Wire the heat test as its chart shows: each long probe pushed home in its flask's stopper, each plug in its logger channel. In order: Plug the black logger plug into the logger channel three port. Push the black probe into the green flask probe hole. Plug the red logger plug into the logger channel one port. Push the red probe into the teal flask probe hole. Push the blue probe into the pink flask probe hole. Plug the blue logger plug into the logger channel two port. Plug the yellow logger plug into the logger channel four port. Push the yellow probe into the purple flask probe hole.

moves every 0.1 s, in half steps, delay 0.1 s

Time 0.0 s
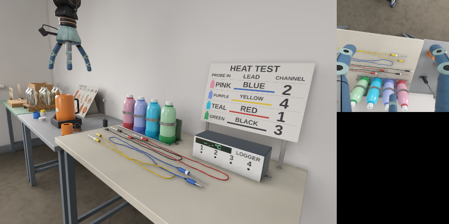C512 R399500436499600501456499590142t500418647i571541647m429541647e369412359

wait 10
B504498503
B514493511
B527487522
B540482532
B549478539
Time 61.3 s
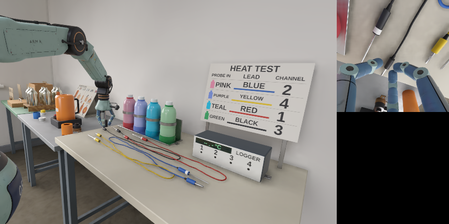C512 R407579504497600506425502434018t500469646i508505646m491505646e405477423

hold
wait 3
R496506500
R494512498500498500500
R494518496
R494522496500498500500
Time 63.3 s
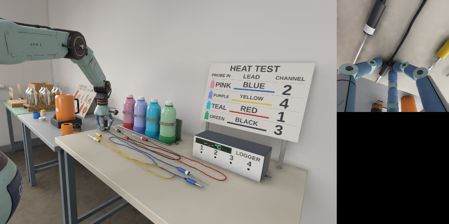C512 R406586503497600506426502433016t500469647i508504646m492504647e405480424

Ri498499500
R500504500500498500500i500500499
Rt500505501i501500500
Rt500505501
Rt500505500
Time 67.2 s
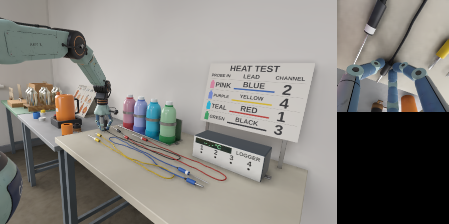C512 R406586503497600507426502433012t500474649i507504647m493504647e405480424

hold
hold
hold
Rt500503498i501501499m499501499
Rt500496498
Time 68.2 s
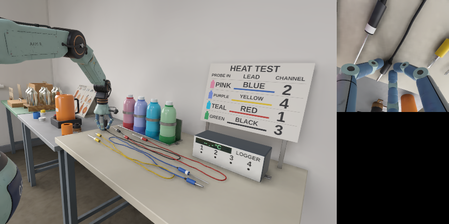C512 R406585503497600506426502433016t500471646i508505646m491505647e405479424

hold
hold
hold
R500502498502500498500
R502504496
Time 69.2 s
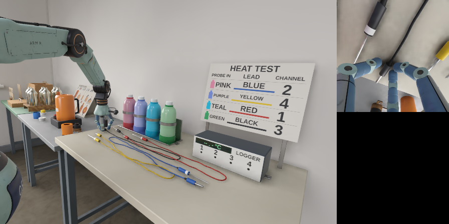C512 R406586503498600508426504433019t500468646i508505646m491505647e405478424

Ri499499500m502499499
Rt500503502m502499500
hold
Rt500503502
Rt500505501i499500500
Rt500506500
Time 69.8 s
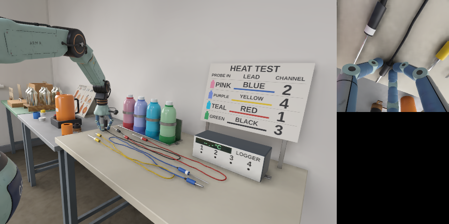C512 R406586503498600508426504433015t500470648i508504646m493504647e405478424

Rt500507500
Rt500508499
Rt500508499
Rt500509498
Rt500509498m500499499
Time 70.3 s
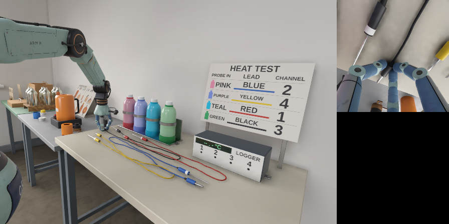C512 R406586503498600508426504433010t500479649i508505647m493505647e405478424

Rt500511496i498497499m500497498
Rt500512495i498495498
Rt500514494i497493498m501493498
Rt500514493i497491497m503491497
hold
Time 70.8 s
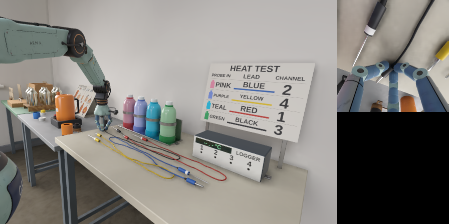C512 R406586503498600508426504433009t500483648i507506647m491507647e405478424

R500496500
R500490500
R500482500t500505498m503496498
R500478500t500508497m504494498
R500474500t500510496
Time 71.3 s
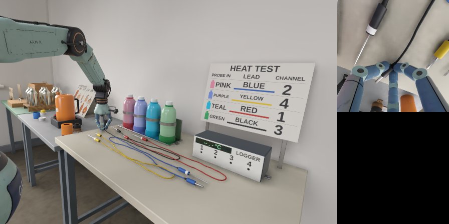C512 R406584503498600508426504433009t500483648i507506647m491506647e405477423

R500476500i497493498m503493498
R500482500t500512495i498495498m503491497
R500490500t500513494m504491496
hold
hold
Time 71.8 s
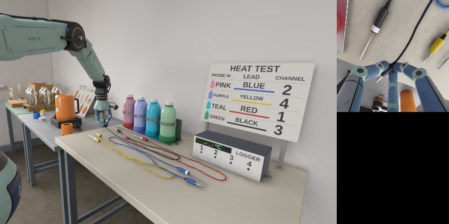C512 R406579503498600508426504433009t500482648i508505647m492505648e405473422

hold
R500498498
R506486492498502500500
R515472485496504500500
R533466467494506502500
R550468450494510502500
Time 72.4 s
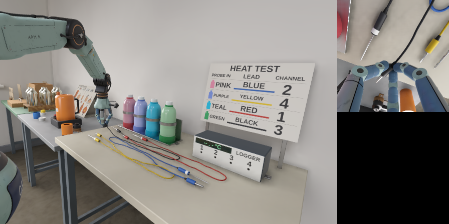C512 R408575501498600507425503434009t500483648i508505647m492505648e406470421

R569470433492514504500
R582474419488518503500
R588480416488520503500
R588486414490522504500
R588490414492524504500
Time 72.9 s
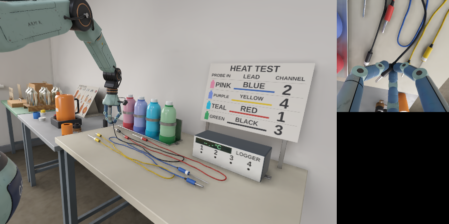C512 R426568483496600500417496445008t500483648i508505647m492505648e417456413

R588492414492524504500
R588492416492524504500
R590494416492526502500
R590498416494526502500
R588498416496526502500
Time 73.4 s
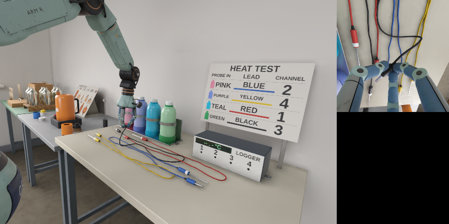C512 R451566460491600495406490466008t500483648i508505647m492505648e431447402

R590500416496528502500
R590500416498528500500
R590504418498528498500
R590504418498530498500
R592504418500530498500
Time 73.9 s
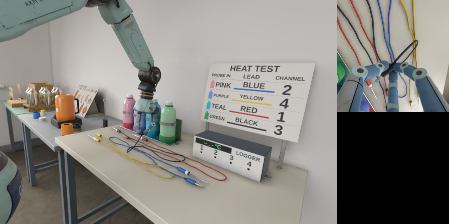C512 R475566437489599496401489492008t500483648i508505647m492505648e444443390

R592504420500528496500
R594506420500530496500
R591508422500530496500
R594510420502528494500
R593512422502526492500
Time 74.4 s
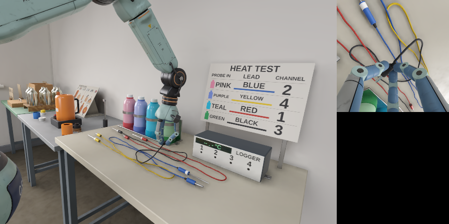C512 R500568415490600499402490520008t500483648i508505647m492505648e456445379

R595512426502526492500
R597514428502526492500
R599518432502526490500
R597522436502524490500
R590524450502520490500
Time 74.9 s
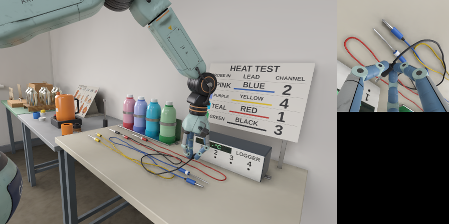C512 R527571396497600504410496543008t500483648i508505647m492505648e468452367

R577524467502516492500
R559522487500510494500
R542520498500506496500
R526516505
R514510509
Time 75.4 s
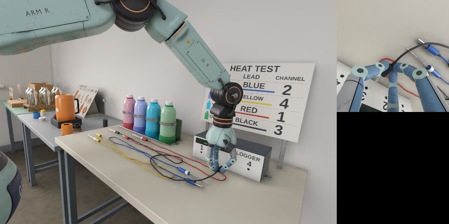C512 R546577388502600505416499554008t500483648i508505647m492505648e476465363

R506504506
R502502502500500498500
hold
hold
R504500506
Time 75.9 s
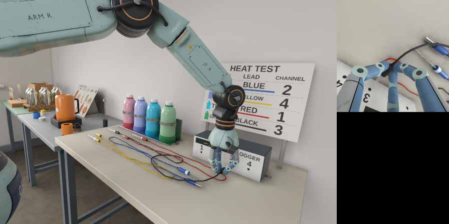C512 R548579389504600506416500554008t500483648i508505647m492505648e477468363

R508498510
R509498514502500498500
R511498517
R513500517
R513500515
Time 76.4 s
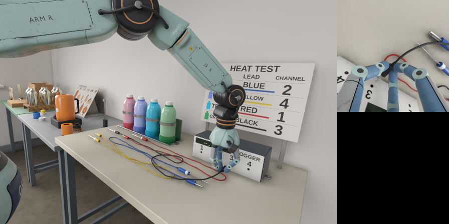C512 R550578392504600506416500554008t500483648i508505647m492505648e478470364

R513500513
R511500513
R511500513
R510500510
R510500510
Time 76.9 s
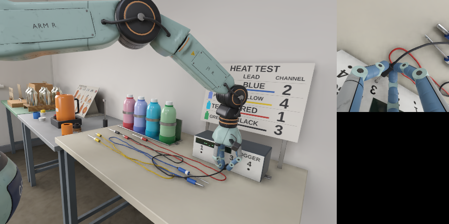C512 R553578396504600506416500554008t500483648i508505647m492505648e479475366

R508500510500498500500
R508500508502490498500
R508500506504484496500
R508500506506484496500
R506500506504486496500
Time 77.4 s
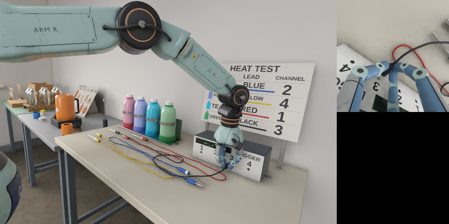C512 R555579398505600508413500549008t500483648i508506648m492505647e479478366

R504500504502490496500
R502498502502496498500
hold
hold
Rt500501495i506500492m495499492
